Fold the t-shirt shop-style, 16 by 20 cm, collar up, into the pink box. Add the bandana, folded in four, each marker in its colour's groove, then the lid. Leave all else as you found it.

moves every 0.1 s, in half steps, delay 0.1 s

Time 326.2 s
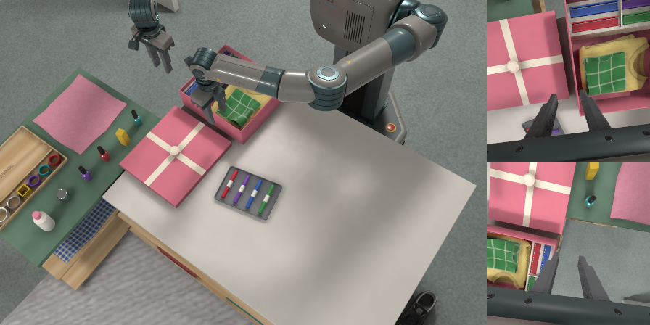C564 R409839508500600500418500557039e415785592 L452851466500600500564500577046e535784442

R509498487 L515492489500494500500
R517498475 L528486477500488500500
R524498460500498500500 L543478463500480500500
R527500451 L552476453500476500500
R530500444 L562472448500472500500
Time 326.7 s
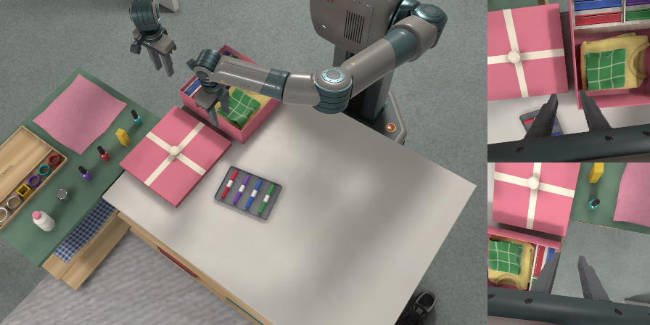C564 R411839503500600500418500557039e414784587 L458849461500600500556500583046e540783437

R533502438500498500500 L567472444500468500500e559478451
R537502434 L575468438500466500500e570474447
R541502429500498500497 L581468435500462500500e576474447
R545504425 L587468430500460500500e581476446
R548506420499498502500 L592470429501458498500e586480447
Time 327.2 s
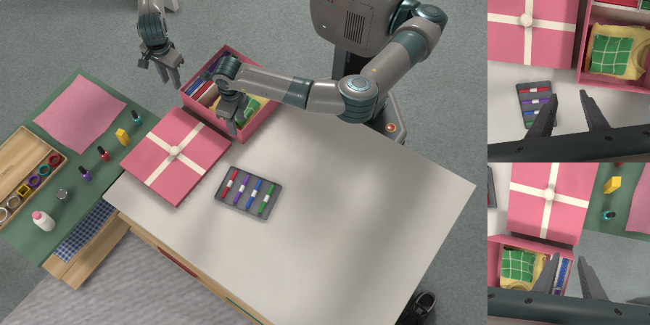C564 R419840489500600501417500556036e415782573 L473843449499600500534500594046e555777426

R553506419499496502500 L597470425501458498500e592480450
R554506417 L601474427501456498500
R560508417498496499500e520492411 L606478425500456500500
R565510413498496499500 L607482423500454500500
R569510409 L610486423500456500500
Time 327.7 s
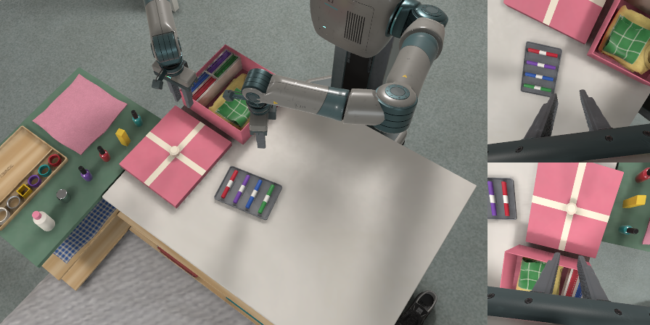C564 R430842471500600500416500554036e418780556 L493838433499600500503500600046e577773415

R574512406499496502500 L611490424501458498500e608498464
R577512403499494502500 L614490427500460497500e610494471
R580514403500494500497 L616492428500460497500e612498475
R583516402498494499500 L617492433500460497500e612506478
R583518402 L616492437500460500500e612508484
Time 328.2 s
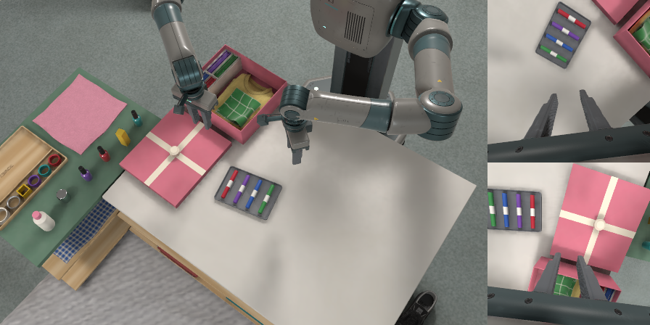C564 R445845451500600501414500551033e427780534 L517837418500600500473500596046e602772409

R583520402497496500500 L614494440500462500500e610506490
R580522408499496502500 L612494444500464500500
R578524411499494502500 L609494449501464498500
R572526417 L606494452501466498500
R566528422497494500500 L599496456500468497500
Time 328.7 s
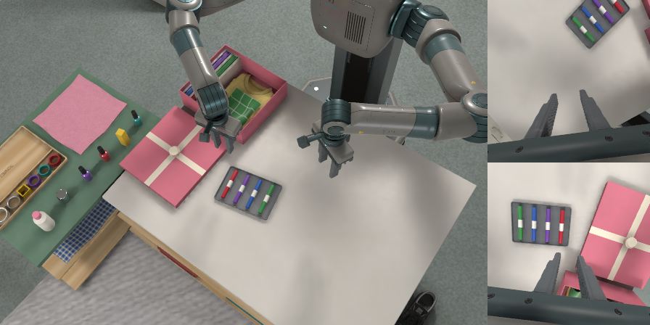C564 R462850432500600501412500548033e439782514 L540836406499600500449499586046e625774408

R560530428 L592498461498470499500
R554530435497496500500 L584496465498474499500e571510509
R550532443500496500500 L577496469500476500500
R542532452500496500500 L568496474500480500500
R536534459500496500497 L557498481501482498500
